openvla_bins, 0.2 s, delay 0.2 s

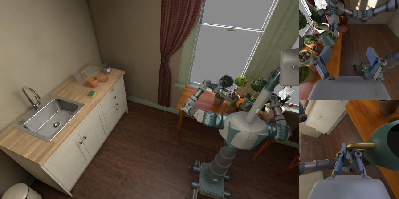R 993 50 1681, -78 25 57, 59 0 81, 12. L 741 -50 1591, 86 50 -8, -42 62 -66, 96. Base. Camera 1515, -1 -73 -69

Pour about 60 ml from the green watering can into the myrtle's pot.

129 127 128 127 128 128 1 128 128 128 128 128 128 255 128 128 128
